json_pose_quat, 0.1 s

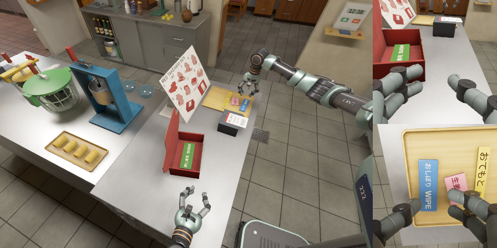R 453 -655 114, 3 -1 -100, 100 -7 3, 32, tips 0 -25 145, 12 23 146, -12 24 147. L 549 4 117, -1 -95 -31, -100 1 -1, 30, tips 0 25 146, 12 -23 146, -12 -22 147. Base. Camera 504 229 796, 23 -60 -76, -94 -34 -1
{"right": {"position": [0.453, -0.655, 0.114], "rotation": [0.015, 0.733, 0.680, 0.007], "gripper": 0.032, "thumb": [0.000, -0.025, 0.145], "index": [0.012, 0.023, 0.146], "middle": [-0.012, 0.024, 0.147]}, "left": {"position": [0.549, 0.004, 0.117], "rotation": [0.414, 0.570, -0.577, 0.414], "gripper": 0.030, "thumb": [0.000, 0.025, 0.146], "index": [0.012, -0.023, 0.146], "middle": [-0.012, -0.022, 0.147]}, "base": [0.000, 0.000, 0.000]}

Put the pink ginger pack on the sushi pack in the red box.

{"right": {"position": [0.456, -0.658, 0.112], "rotation": [0.018, 0.648, 0.762, 0.004], "gripper": 0.056, "thumb": [0.000, -0.041, 0.145], "index": [0.012, 0.040, 0.146], "middle": [-0.012, 0.040, 0.147]}, "left": {"position": [0.548, 0.004, 0.118], "rotation": [0.415, 0.570, -0.576, 0.414], "thumb": [0.000, 0.025, 0.145], "middle": [-0.012, -0.023, 0.147]}}
